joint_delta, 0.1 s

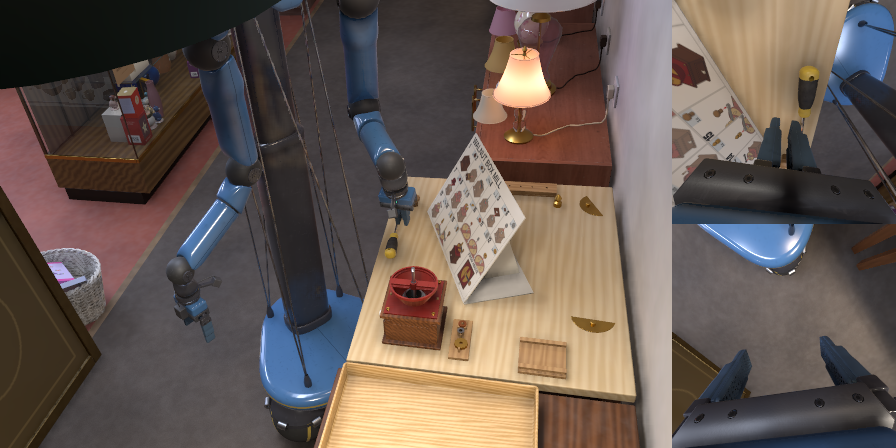R joints 78 -10 71 0 -62 0, 132 -449 726, 0 0 -100, 98 22 0, 94. L joints -22 -15 111 -9 -106 145, 296 168 913, -12 21 -97, -82 -58 -3, 14. Torso joints 831. Base. Camera 1556 -715 2111, -70 37 -61, 53 84 -10

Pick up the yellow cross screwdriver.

L485468479497482577500 B500500500
